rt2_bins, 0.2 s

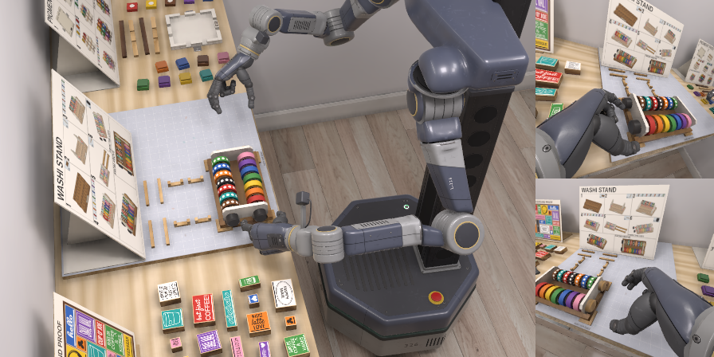R 497 -83 119, -4 60 -80, 100 6 0, 70, tips 15 4 124, 24 89 125, 7 89 125, -10 40 66, -21 39 60. L 470 258 72, 3 -83 -56, -99 -9 8, 47, tips 15 -4 125, 15 -89 125, 7 -44 74, -10 -40 66, -22 -39 60. Base. Camera 578 1304 1476, -8 -64 -77, -99 14 -2

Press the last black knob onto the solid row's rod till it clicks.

0 138 119 147 101 127 128 70 128 128 128 128 128 128 128 128 128 128 128 128 128 128 128 132 149 150 155 127 126 129 128 128 128 128 128 128 128 128 128 128 128 128 128 128 128 128 128 128
